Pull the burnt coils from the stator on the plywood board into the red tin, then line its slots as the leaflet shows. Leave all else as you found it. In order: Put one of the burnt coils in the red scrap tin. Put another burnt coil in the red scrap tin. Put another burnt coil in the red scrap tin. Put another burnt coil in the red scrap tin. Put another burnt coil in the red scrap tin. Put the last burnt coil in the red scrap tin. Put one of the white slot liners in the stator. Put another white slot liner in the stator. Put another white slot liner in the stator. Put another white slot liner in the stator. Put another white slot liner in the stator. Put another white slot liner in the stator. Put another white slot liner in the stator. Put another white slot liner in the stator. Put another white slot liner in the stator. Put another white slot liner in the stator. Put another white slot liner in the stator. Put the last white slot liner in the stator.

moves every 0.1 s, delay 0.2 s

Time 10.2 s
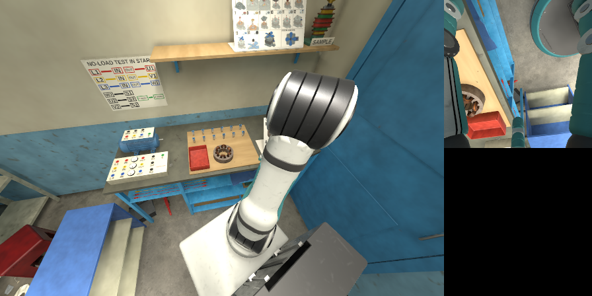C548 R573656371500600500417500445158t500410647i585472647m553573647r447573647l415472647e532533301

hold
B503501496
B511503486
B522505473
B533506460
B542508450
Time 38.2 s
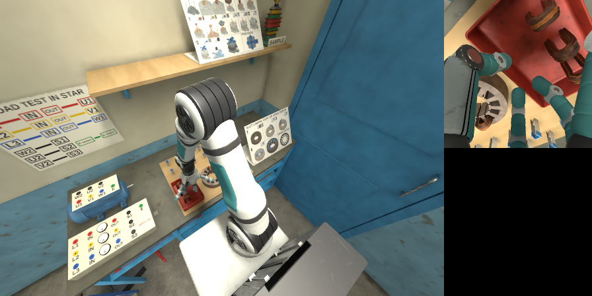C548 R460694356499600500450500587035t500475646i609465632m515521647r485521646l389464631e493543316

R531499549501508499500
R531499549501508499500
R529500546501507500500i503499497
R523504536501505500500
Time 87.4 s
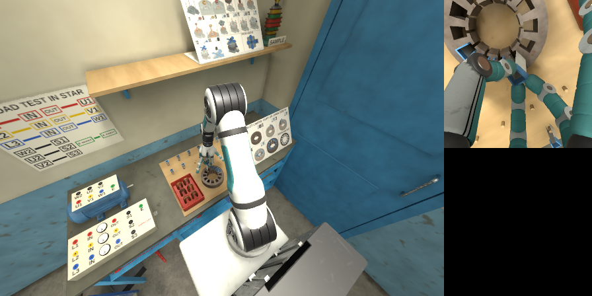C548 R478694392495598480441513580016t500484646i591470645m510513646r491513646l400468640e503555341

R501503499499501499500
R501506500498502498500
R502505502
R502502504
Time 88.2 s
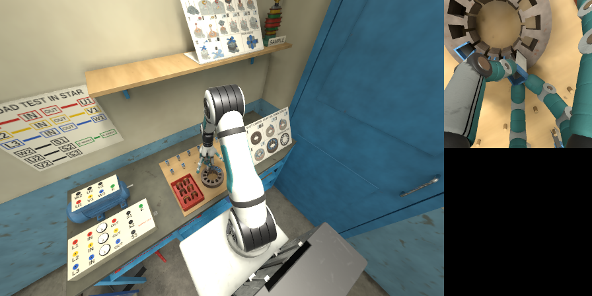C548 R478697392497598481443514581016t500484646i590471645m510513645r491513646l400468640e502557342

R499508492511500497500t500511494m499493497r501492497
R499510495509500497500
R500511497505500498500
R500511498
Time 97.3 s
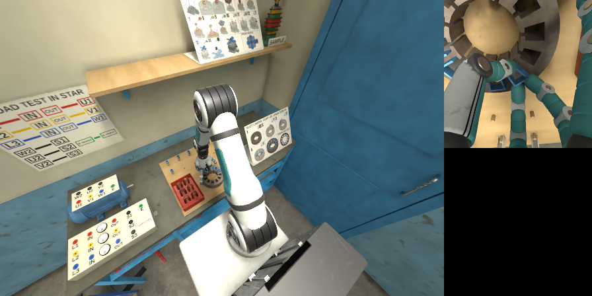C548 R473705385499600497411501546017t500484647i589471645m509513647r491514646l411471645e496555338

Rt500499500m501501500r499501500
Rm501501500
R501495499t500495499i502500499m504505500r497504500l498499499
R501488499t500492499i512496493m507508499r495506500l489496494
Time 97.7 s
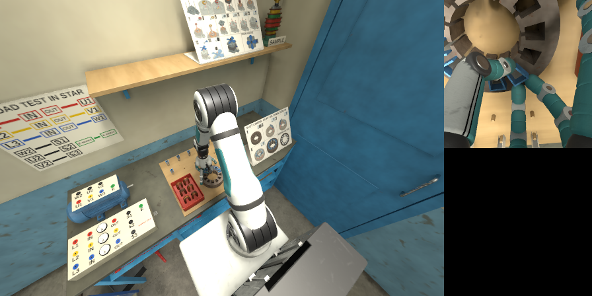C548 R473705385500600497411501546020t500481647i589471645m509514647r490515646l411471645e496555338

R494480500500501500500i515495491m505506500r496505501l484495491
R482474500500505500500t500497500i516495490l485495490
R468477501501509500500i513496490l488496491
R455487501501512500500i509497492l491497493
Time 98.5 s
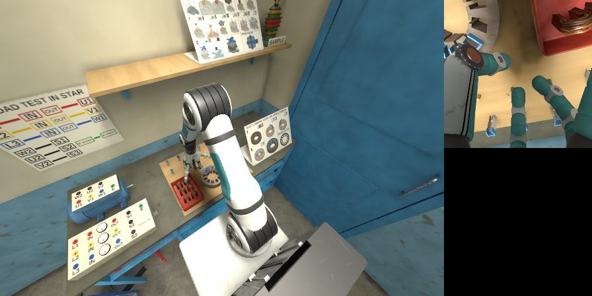C548 R451694386500600498422501563035t500474646i612464630m515521647r486521647l389464630e487555333

R446500501501514501500
R448503502501514501500
R459508501500512501500
R476514500500507501500
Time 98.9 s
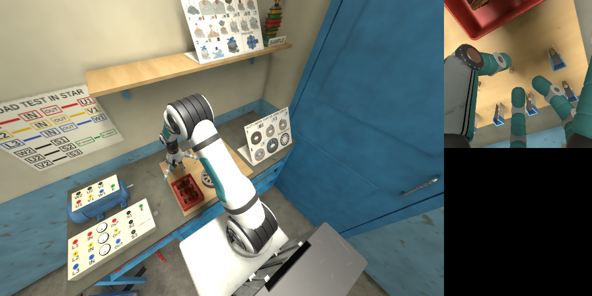C548 R430694387500600500435501576035t500474646i613464629m515521647r486521647l387463629e479560332

R491514500
R499507500
hold
hold
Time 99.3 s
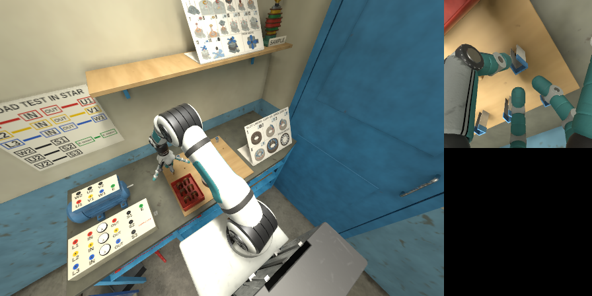C548 R418700387500600500444500583035t500474646i613464629m515521647r486521647l387463629e472568334

R502509500m499498500r501498500
R502518500t500504501m497496500r503495500
R502514500
Rt500504500m497496500r503495500
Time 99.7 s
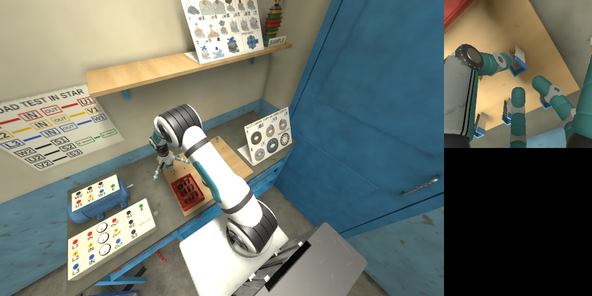C548 R418703387500600500444500583034t500475646i613464629m515520647r486520647l387463629e470571335

Rt500506500m497496500r503495500
Rt500506500m497496500r503495500
Rm497495500r504495500
Rt500500499m497495499r501499499
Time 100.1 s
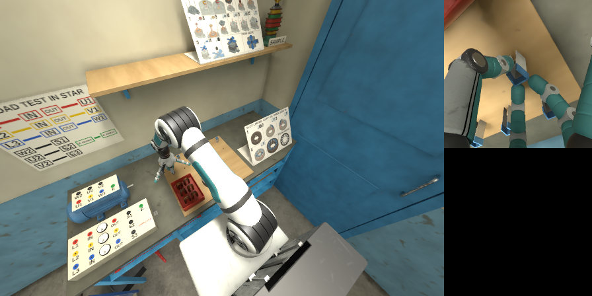C548 R418705387500600500444500583024t500479647i613464629m512516647r489515647l387463629e470571336

Rt500504498m498497498r503497498l501500501
Rt500509495i498501502m497495496r504494495l505502504
R501498499t500514493i494502505m495493495r505492495l506502505
R501491500i493502506l506502505
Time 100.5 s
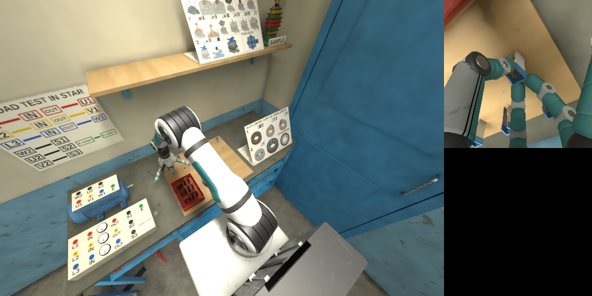C548 R418705387500600500444500583018t500481647i613464629m510513647r491513647l387463629e470571336

R502481500i494502505r504492496l506502505
R507467499500497500500t500507496i494502505m498494497r502494497l506502505
R515460497499492500500i494502505l506502505
R531469496496482500500t500508496i494502504r502493497l506502504
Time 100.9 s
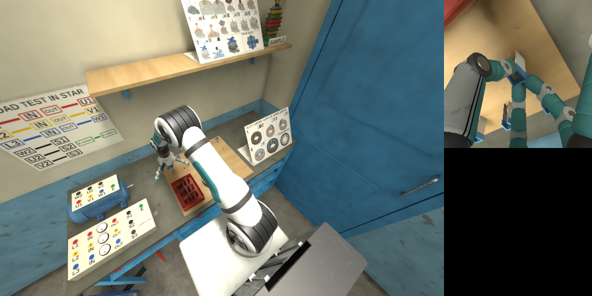C548 R418700387500600500444500583016t500484646i606466635m509514646r492513646l395466635e473566333

R547484494494472500500t500510495m498493496r502492496l506502504
R555494493493468500500m497493496l506502504
R556497492493467500500t500511495i496501503m497492496r503491496l506502504
R556499492494467499500t500511494i494502503
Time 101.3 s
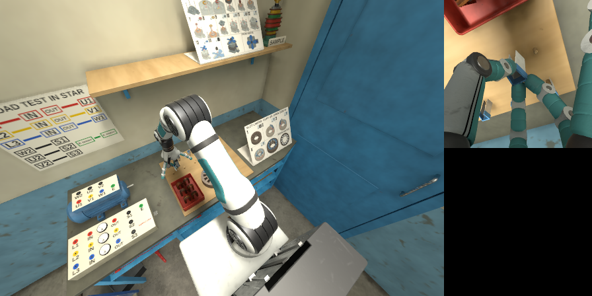C548 R433689385500600494421504561016t500483646i599468640m509513646r492512646l402468640e483557332

R555500492494467498500i495501503l503501501
R555500492494466496500i499500500r502491496l501500500
R552501493495468496500i498500501l501500500
R538508494496477497500i498501501r502491495l503501501
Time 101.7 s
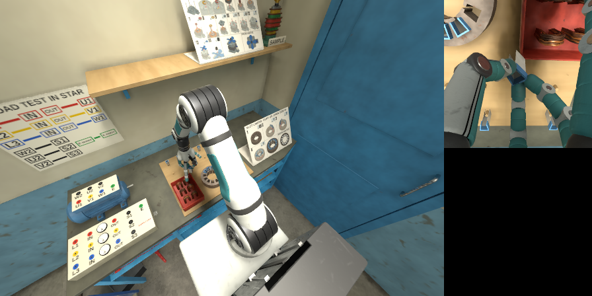C548 R456689381506599486402508517015t500483646i594469643m509513646r492512647l407470644e491552332

R522513496498487498500
R509511499
R502503500500499499500t500509495i498501501m499493497r501493497l502501501
R501500499500500499500t500508496m500495498r500494498
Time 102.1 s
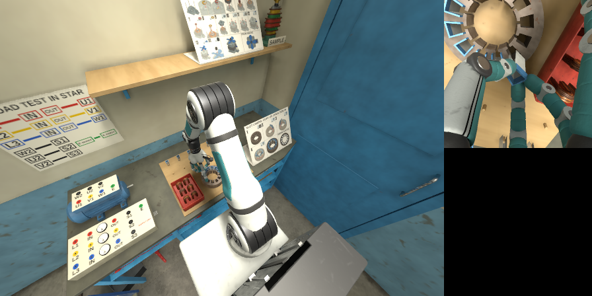C548 R469692379513598484401511488015t500483646i593470644m509513646r492512646l410471644e493552333

R501499499
R501500499i498500500
R501503499501500499500r500493497
R501507499502499498500
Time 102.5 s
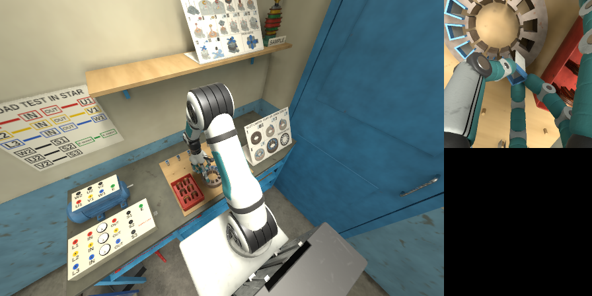C548 R470693379515598485402513487016t500483647i591471645m509513646r491512647l411471645e493553334

R499506501
R497503503
R500502501502501501500
R503503498504501503500
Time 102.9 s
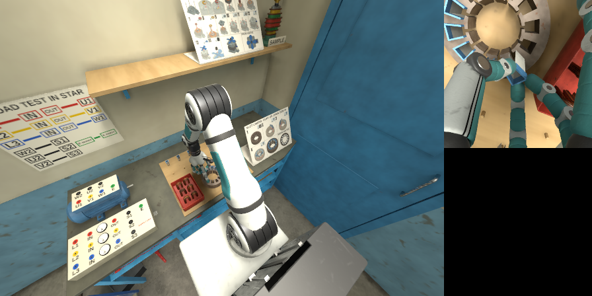C548 R470696379517598486402515486016t500483647i589471645m509513646r491512646l411471645e492554334

R506504495506500507500
R507505494508500509500
R506508495508500508500
R504510496507500506500
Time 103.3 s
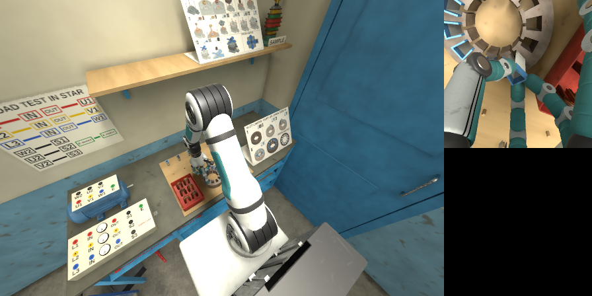C548 R470697379512599491401511487016t500483647i589471645m509513646r491512646l411471645e493553333

R503512497504500504500
R502511499
R501509500
R501506500
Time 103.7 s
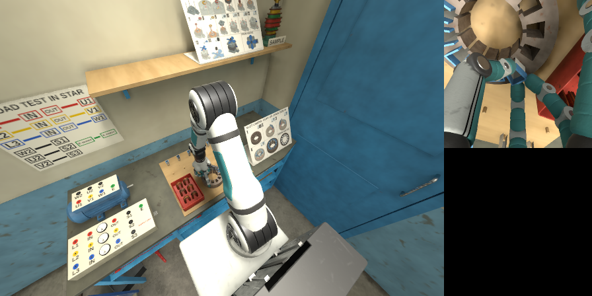C548 R471703378502600501401502488016t500483647i589471644m509513646r491512646l411471645e495552333

R501503499
hold
Rt500510495m500493497r500493497
Rt500511494
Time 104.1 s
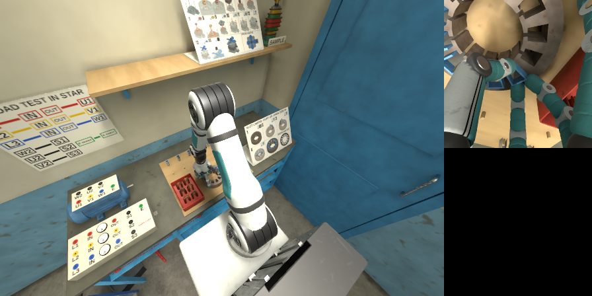C548 R471705378502600501401502488016t500483647i589471644m509513646r491511646l411471645e494553334

Rt500509495m499494497r501494497
Rt500503498m500498499r500498499
R502499499t500499500m500501500r500501500
Rr499501500
Rt500499500m501501500
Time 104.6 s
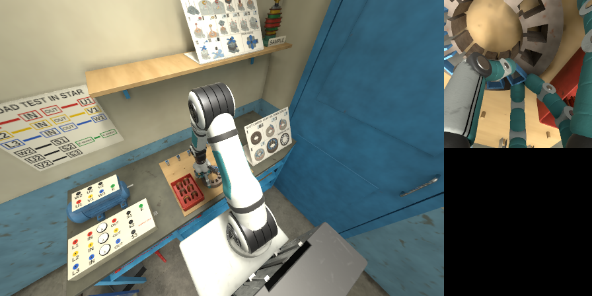C548 R471705378502600501401502488017t500482647i589471644m510513646r491512646l411471645e494553334

Rm501501500r499501500
R501498500t500497500i502500499m503503500r497503500l498499499
R501491500t500493499i509497496m504506500r494508500l491497495
R498483501500501500500t500493499i513496493m504506500l487496492
